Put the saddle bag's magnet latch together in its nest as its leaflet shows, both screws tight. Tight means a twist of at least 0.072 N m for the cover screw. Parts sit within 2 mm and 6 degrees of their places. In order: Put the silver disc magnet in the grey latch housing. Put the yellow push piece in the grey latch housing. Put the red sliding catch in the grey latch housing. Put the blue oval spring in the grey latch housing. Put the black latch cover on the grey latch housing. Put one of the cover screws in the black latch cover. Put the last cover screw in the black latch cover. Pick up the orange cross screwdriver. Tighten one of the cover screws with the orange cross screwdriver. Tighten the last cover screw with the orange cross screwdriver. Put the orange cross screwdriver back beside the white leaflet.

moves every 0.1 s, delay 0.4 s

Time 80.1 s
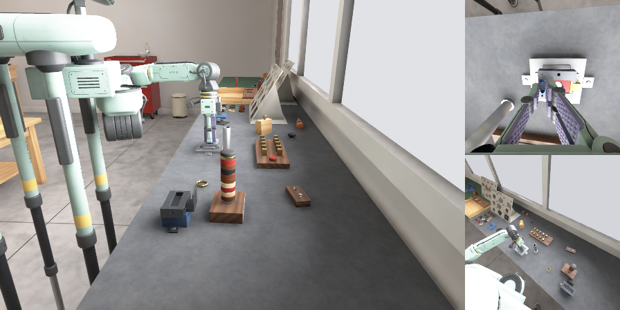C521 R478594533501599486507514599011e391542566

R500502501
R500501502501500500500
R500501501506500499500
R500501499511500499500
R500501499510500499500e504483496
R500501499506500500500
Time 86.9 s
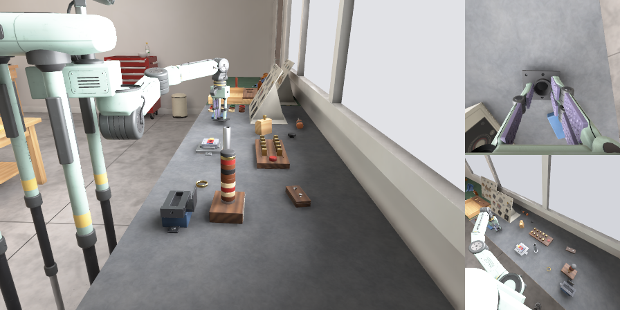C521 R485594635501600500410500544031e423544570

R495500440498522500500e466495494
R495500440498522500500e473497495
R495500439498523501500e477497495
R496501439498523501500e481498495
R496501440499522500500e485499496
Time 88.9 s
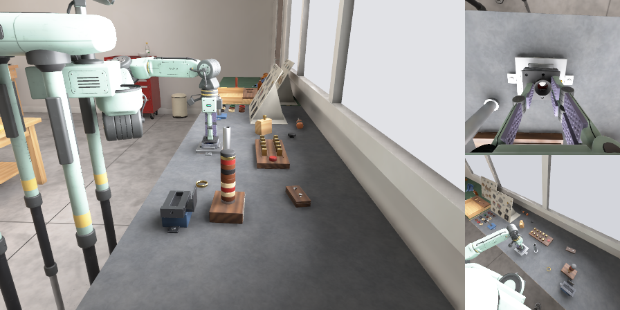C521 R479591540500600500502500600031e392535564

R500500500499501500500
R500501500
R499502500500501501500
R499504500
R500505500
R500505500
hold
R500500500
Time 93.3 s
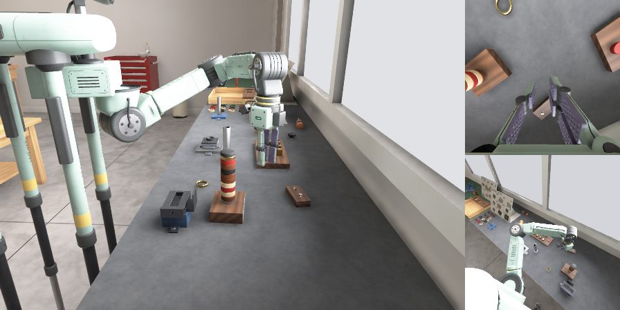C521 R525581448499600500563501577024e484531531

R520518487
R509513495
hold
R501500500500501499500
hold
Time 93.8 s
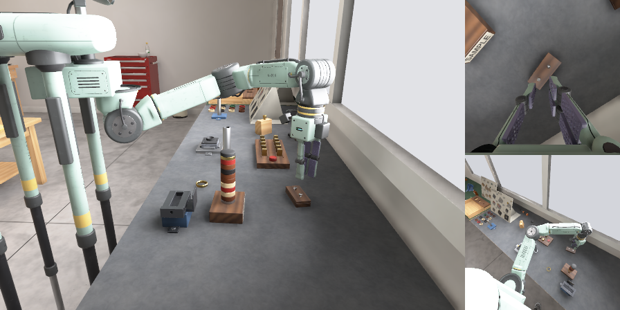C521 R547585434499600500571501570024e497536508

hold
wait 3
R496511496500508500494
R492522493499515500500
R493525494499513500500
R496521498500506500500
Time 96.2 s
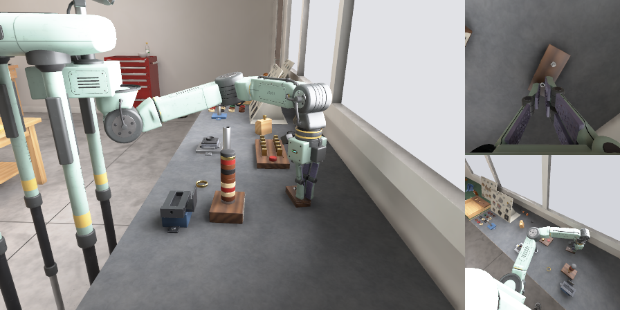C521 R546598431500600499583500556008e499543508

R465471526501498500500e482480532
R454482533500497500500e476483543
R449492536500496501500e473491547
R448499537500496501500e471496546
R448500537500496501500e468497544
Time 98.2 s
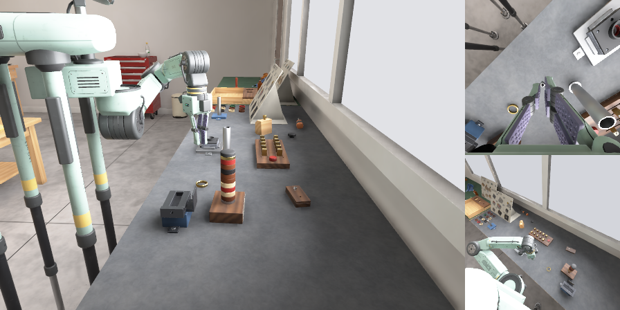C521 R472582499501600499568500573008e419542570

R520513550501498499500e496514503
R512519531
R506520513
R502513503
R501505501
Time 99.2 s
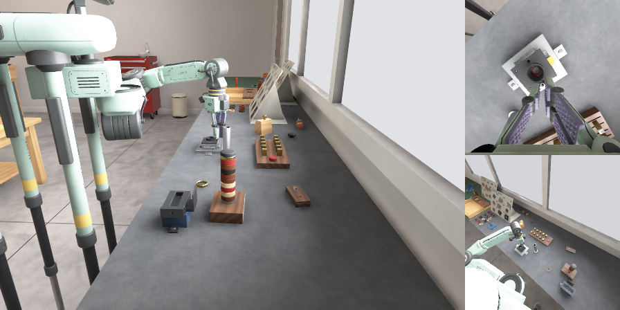C521 R486591538500600500562500578008e403547570

R500501500500499500500
R500502500
R500502500500499501500
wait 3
R500500500501501500500
R500500500501501501500
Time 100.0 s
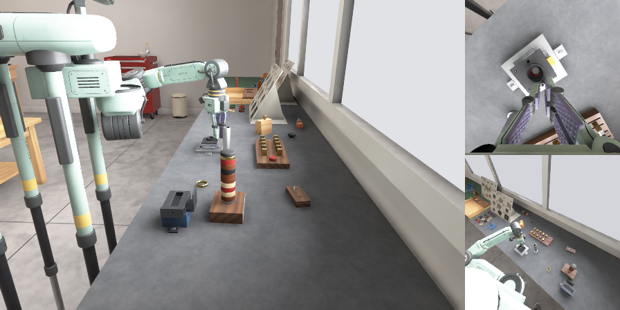C521 R486591538500600500561500579008e403547570

hold
hold
hold
R499501500
R500503500
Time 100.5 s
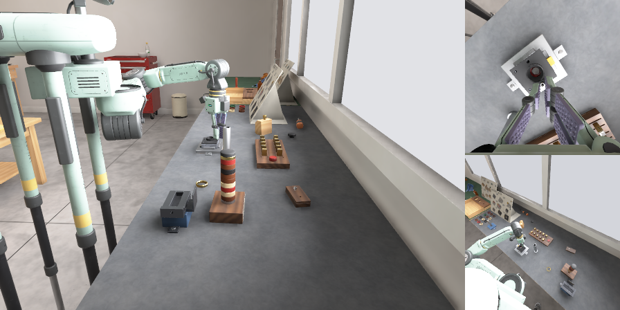C521 R486591538499600501562500579008e403546570

R500505500
R500506500
R500505500
R500500500
hold
hold
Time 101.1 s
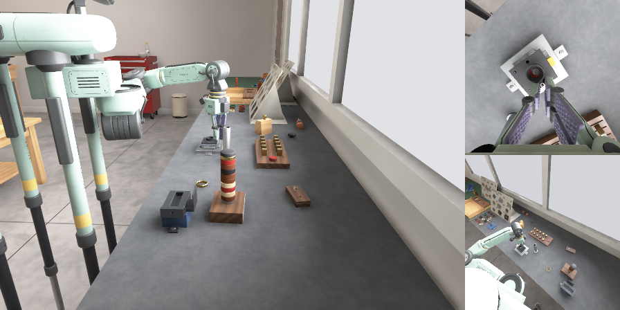C521 R486593538499600501562500579008e404547570

hold
hold
hold
R500500500500500500508
hold
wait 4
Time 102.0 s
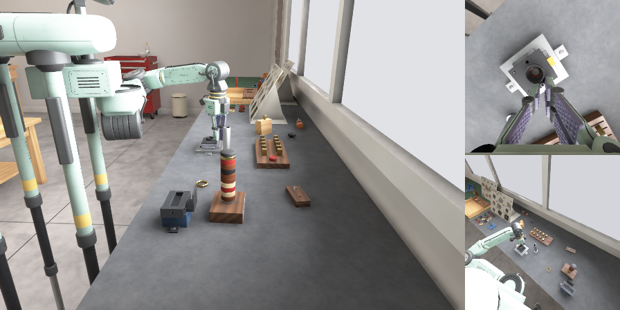C521 R486593538499600501562500579010e404547570

R498485496500500500508e497477494
R495472488e495466491
R488472470e498471491
R481482452e501479493
R477491444e507489497
R476496440e514492499
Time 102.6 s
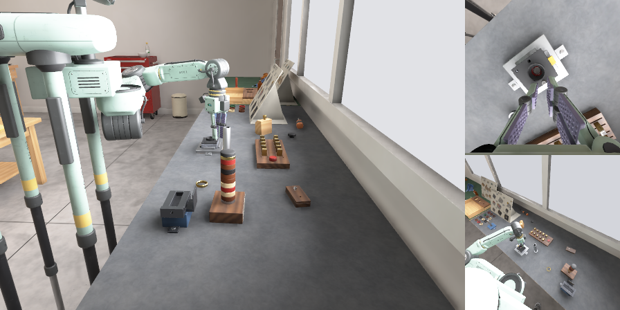C521 R485589537499600501562500579018e403544569

R480499440499499501500e522485496
R487500440e537486497
R501500439e564494497
R518500442499500500500e583502493
R535500449499499500500e586504485
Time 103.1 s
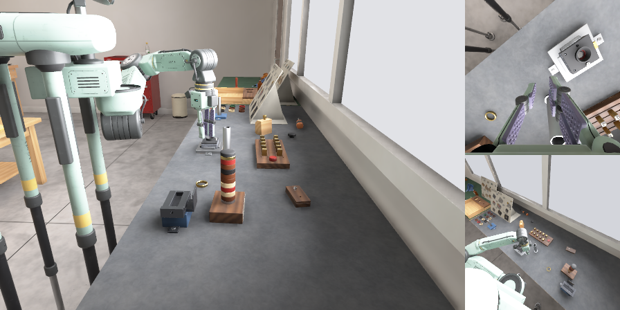C521 R475582511499600502562499579024e405533566

R545500458e577506478
R551500462e566502473
R553500464499500499500e562511471
R555500464e557510467
R554501465499499499500e547505465
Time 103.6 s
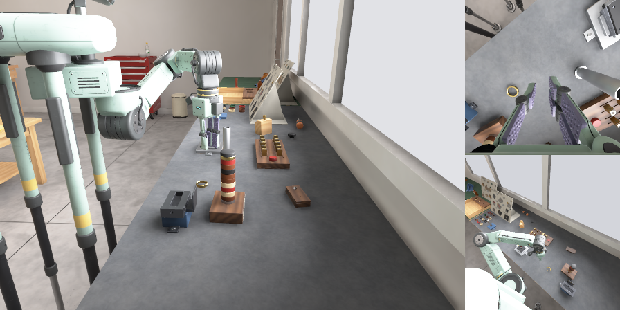C521 R483582481499600502560499580024e439529562

R554500465e541500462
R554500465e537500460
R555500465500499498500
R554501465
R553503466
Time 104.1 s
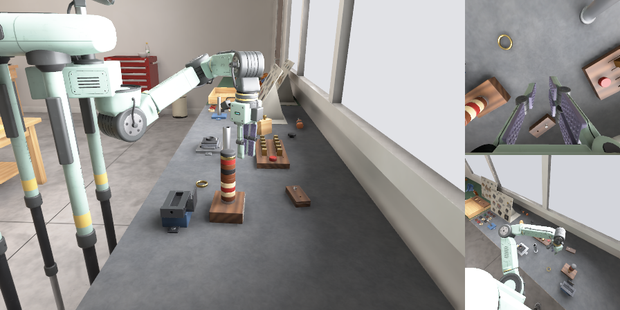C521 R512581462498600501560501580024e471531545

R550507468e525507456
R536515477e517508469
R522519486
R511514494
hold
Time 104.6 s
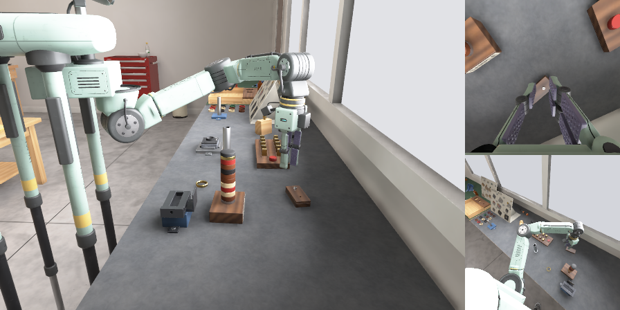C521 R540582444498600501559500581024e490533521

hold
R500501501
hold
hold
hold
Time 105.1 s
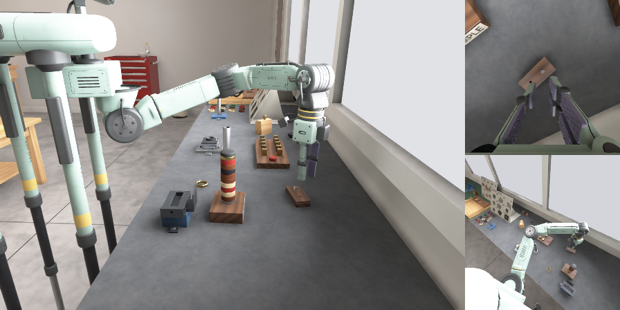C521 R548587439499600501559500581024e496536511

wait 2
R495511503499500500494
R491522505499499499500
R493524505
R496520503e499507507
R498512501e500503502
Re500501501
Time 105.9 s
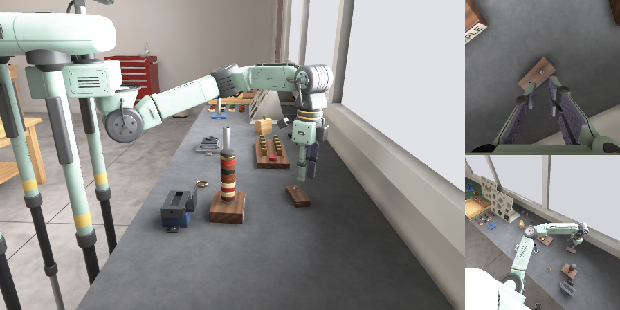C521 R547589440500600500559500581023e496537513

hold
hold
R500500501500500501490
hold
hold
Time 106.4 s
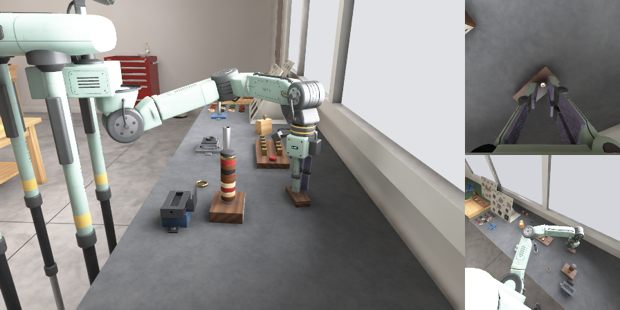C521 R545598441501600500558500581018e495541516

hold
hold
hold
R501500500500500500497
hold
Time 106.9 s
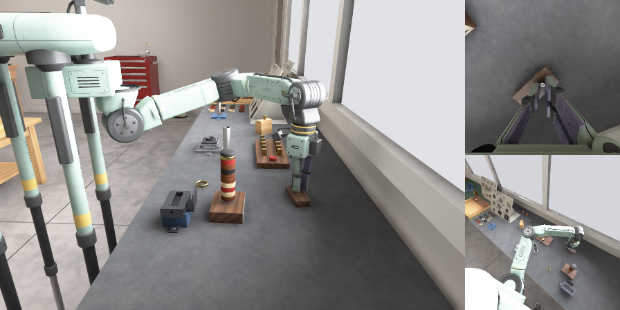C521 R545598441500600500558500581009e495541516

R500501500
hold
R500491500
R500475500500499500500
R500458500500494500500e494478495
R500445500500487500500e492469491
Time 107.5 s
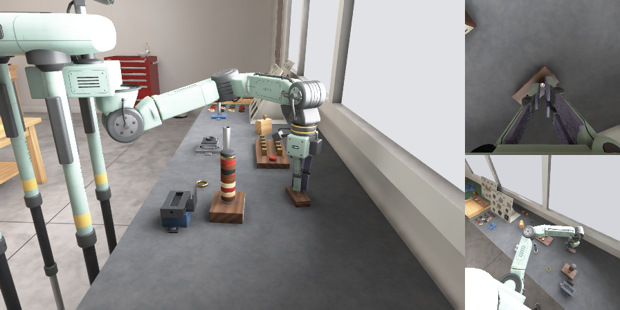C521 R545598441500600500558500581008e495541516

R498440502500479500500e490468492
R495439507500471500500e487466495
R487445517500466500500e485476507
R477458530500466500500e481485523
R470473542500466500500
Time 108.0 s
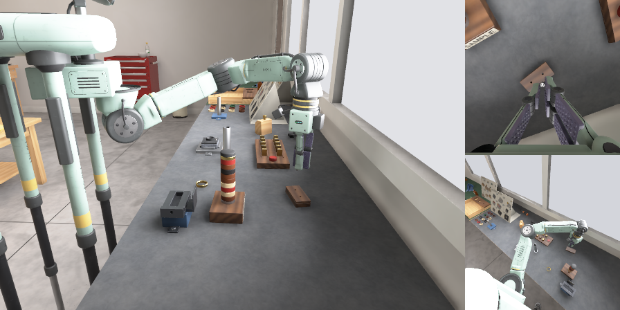C521 R545578441500600499547500588008e493533514

R466487549500466501500e471497546
R463496552500465501500e467503549
R463501553500465501500e459500548
R462501553501465501500e451495545
R462500552501466501500e448494539
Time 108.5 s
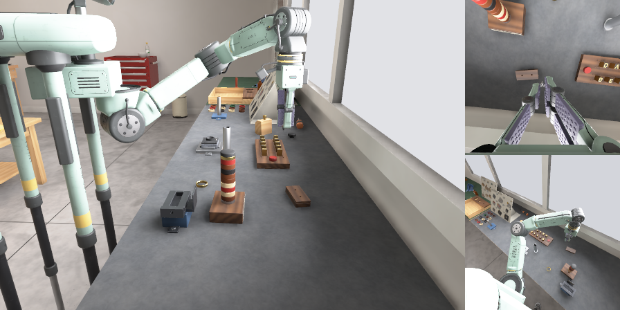C521 R534555456501600499488501599008e483521522

R462501553500465502500e443495536
R462502553500464502500e439497532
R463501552500465501500e439498526
R462501552500465501500e437502522
R461501552500466501500e445515522
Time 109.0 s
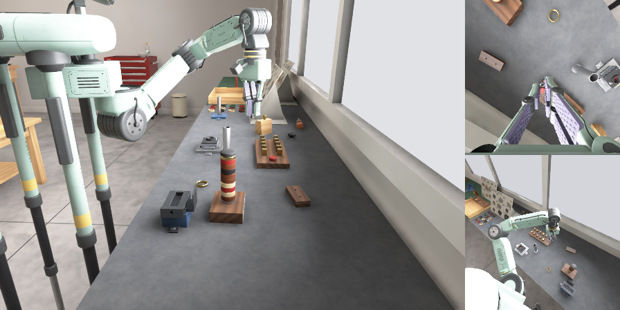C521 R514555483501600500430501572008e460519546

R462501553500466501500e447520519
R463501552500466501500e447518514
R463502551501465501500
R464509550501466501500
R466519548500466501500
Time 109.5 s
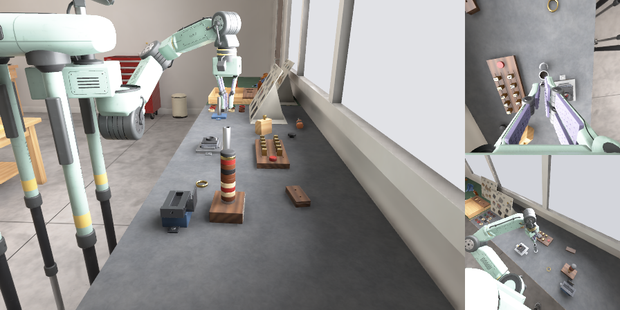C521 R494555510501600500401501516008e427521561

R472533539500466501500
R481548526500466501500
R489556514501471501500
R496556505501479500500e484513499
R499547501501487500500
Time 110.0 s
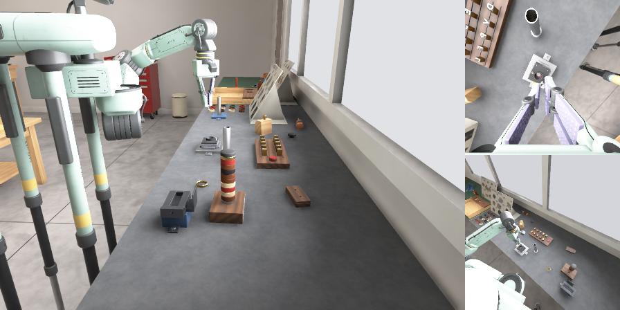C521 R475560536501600500411501453008e397530564

R500534500
R500519500500499499500
R500508499
hold
hold
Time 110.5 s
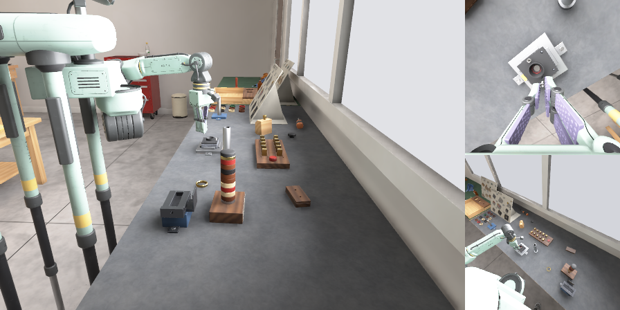C521 R471587542499600501437500422008e385537563

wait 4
R500501501
R500502501499500501500
hold
hold
hold
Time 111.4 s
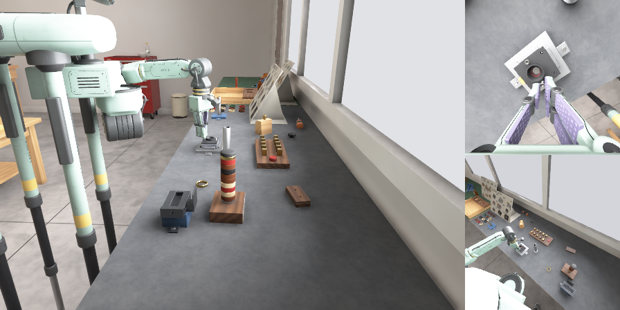C521 R471591541500600500437501422008e384540563

R499500500500507500500
R499500500500513500500
R500500500500510500500
hold
hold
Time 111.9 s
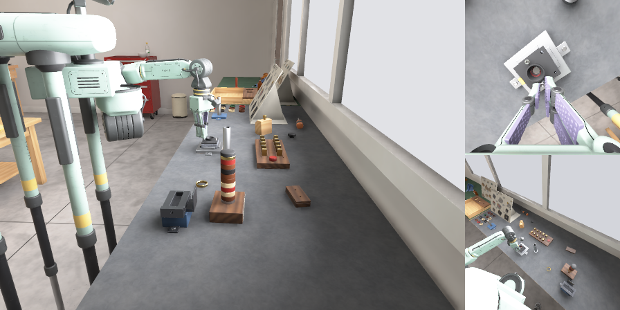C521 R471591542499600500437499423008e384540564

hold
R500500500500496500500
R500500500499492500500
R500500500499494499500
hold
hold
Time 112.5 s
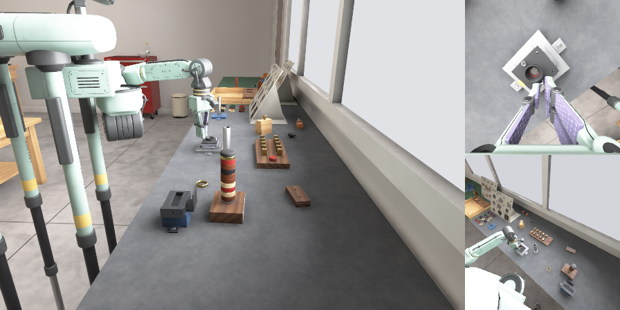C521 R471591542499600500428499430008e385542564

R500501500
R500504500
R500505500
R500506500
R500504500
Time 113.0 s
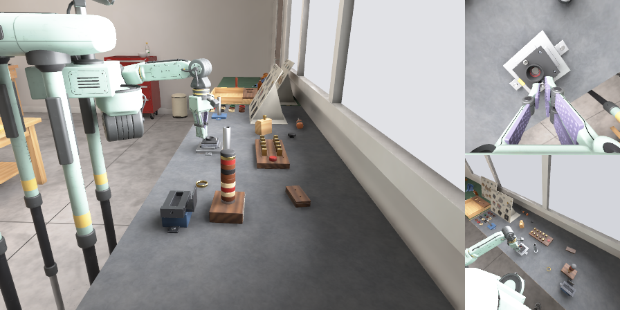C521 R471591542500600499433499425008e384542564

R500500500
hold
hold
hold
hold
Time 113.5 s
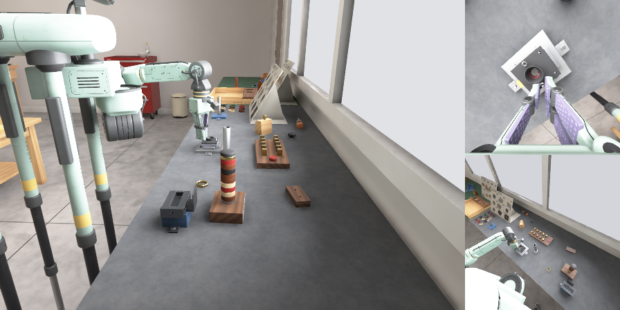C521 R471593542500600499433499425008e384543564

hold
R500500500500500500508
hold
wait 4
R500486500
R499473500501500501500
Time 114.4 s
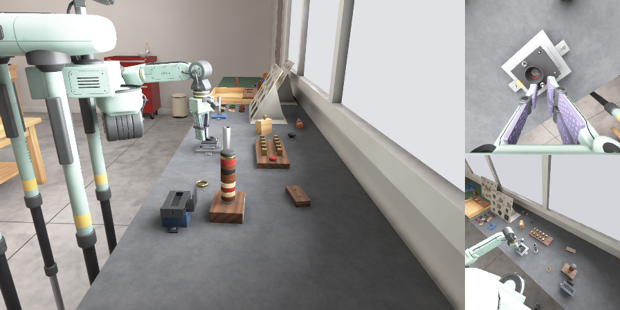C521 R471593542500600499433499425016e384543564

R500470500
R500476500
R500486500
hold
R500500500
hold
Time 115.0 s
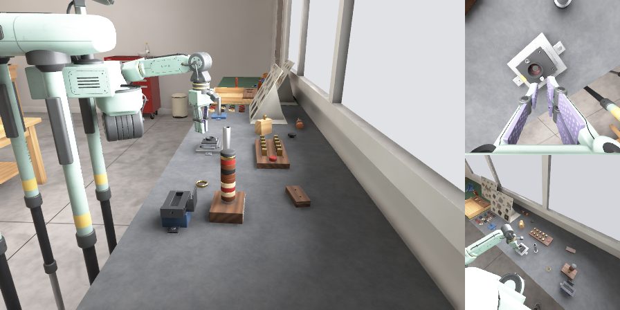C521 R471584542500600500433500425016e385539563

hold
B500502499
B500504498
B500507497
B500511496
B500514494
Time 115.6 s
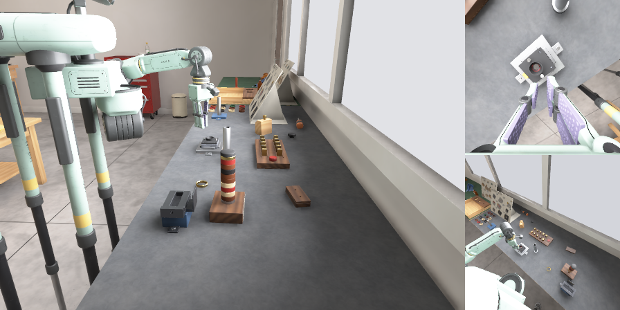C521 R471581542499600500433499425016e385537563

R500500501 B500517492
B501520491
B501522490
B501525490
B500527488
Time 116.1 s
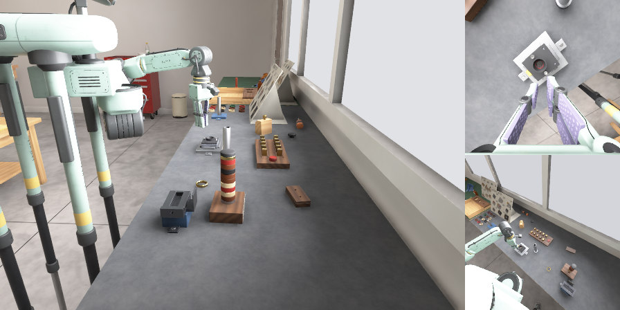C521 R471581545499600500432499426016e385537567

B500530487
B501533486
B501535485
B501537484
B501539483
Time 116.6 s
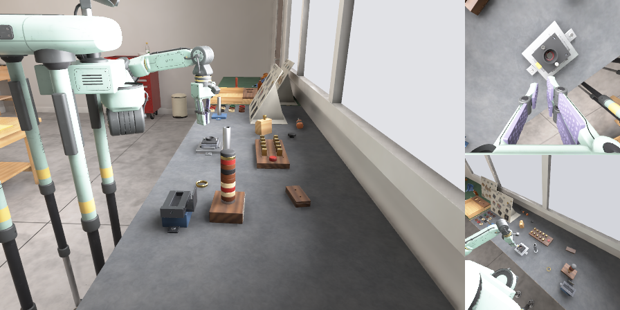C521 R472581553499600500429499429016e387537578

B501540483
B501541482
B501542481
B501544480
B501544481
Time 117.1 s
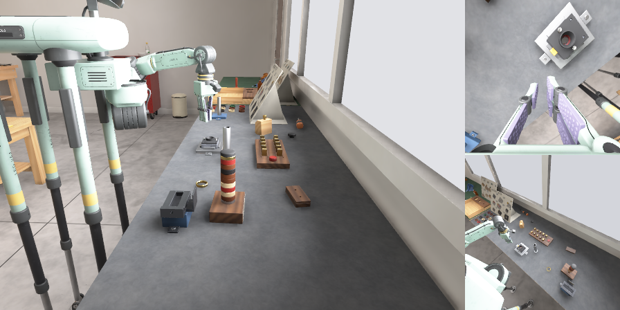C521 R473581566499600500425499434016e390537595

B502546480
B502547480
B501546480
B501546480
B501545480
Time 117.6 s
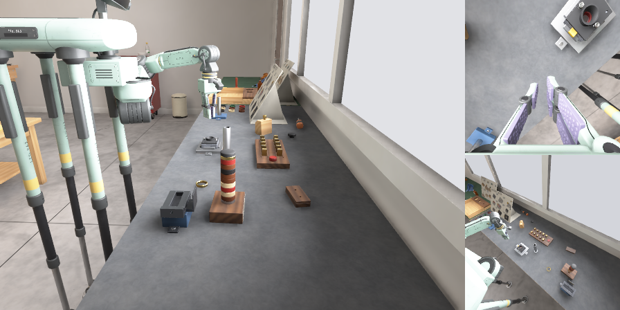C521 R476581581499600500421499439016e395537615

B501545481
B501545481
B502544481
B502542481
B501541482
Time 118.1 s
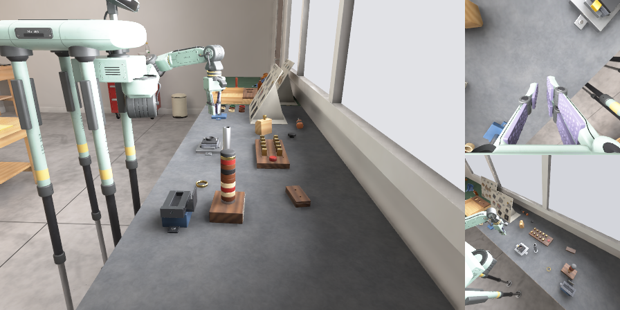C521 R481581596499600500416499445016e403537637

B501540483
B501539483
B501536484
B501534485
B501532486
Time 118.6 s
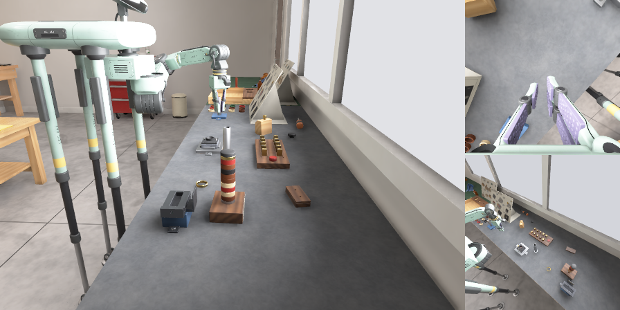C521 R486581610499600500413499451016e411537657

B500531487
B500528488
B500524489
B501522490
B501519492
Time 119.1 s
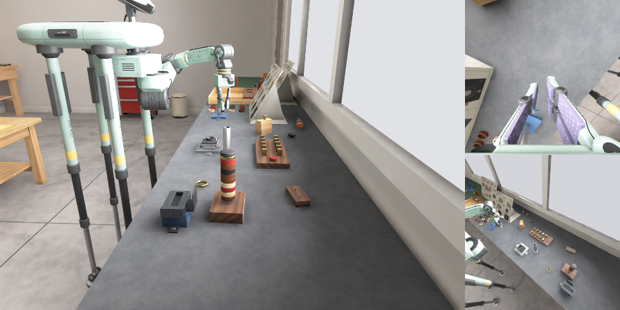C521 R491581622499600500410499456016e419537672

B500517493
B500514494
B500511495
B500508497
B500504498
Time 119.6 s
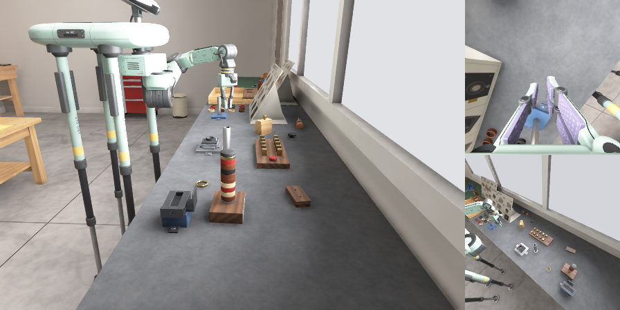C521 R494581629499600500409499460016e425537683

hold
hold
hold
hold
R514500494500500500540
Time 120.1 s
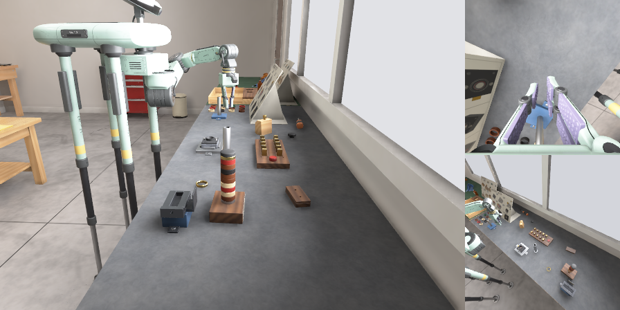C521 R496581631499600500408499461016e427537687

R529500487500501500500
R543500481500504500500
R550499477500507500500
R553499476500510500500e556495479
R555499475500513499500e554497476
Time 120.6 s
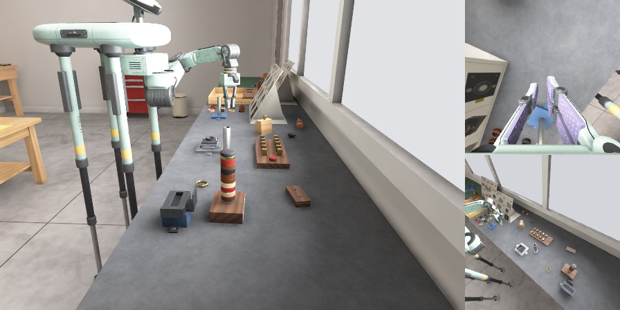C521 R499581630499600500408499461017e429537687

R556500476500515498500e551501474
R556500478500515498500e549504471
R556501480500515499500e545505469
R557501482500515499500e543506466
R559502485500516499500e541506463
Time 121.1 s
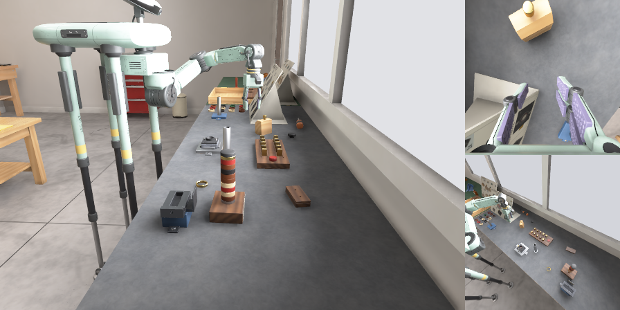C521 R527580617498600500403498478056e458534677

R559504489500515498500
R558506494500513498500
R554510499500509498500
R543511504501505498500
R531510507
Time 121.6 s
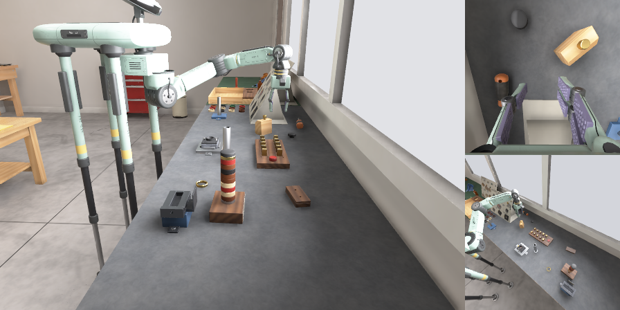C521 R557581608498600500400498506056e483537660

R517506505
R506503502500500499500
hold
hold
hold
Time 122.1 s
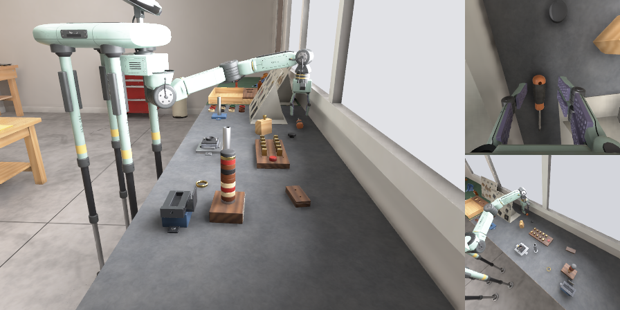C521 R580585609499600500401499517056e498542641

hold
hold
R501503504503500499492e500496500
R502507508507500498500e499494500
R503510511514500497500
R503512512519500497500
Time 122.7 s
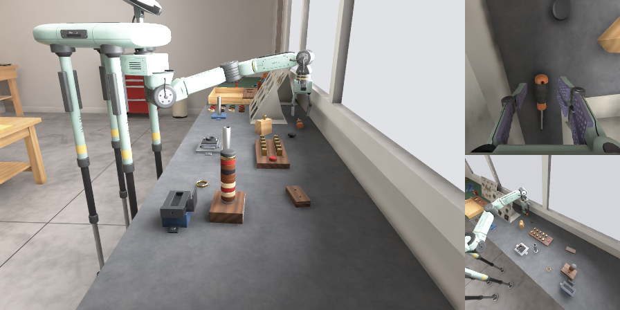C521 R581586609499600500401499517056e498543640

R503513512522500496500
R503513511522500495500
R502514509519500496500
R502515506513500497500
R501515503507500499500
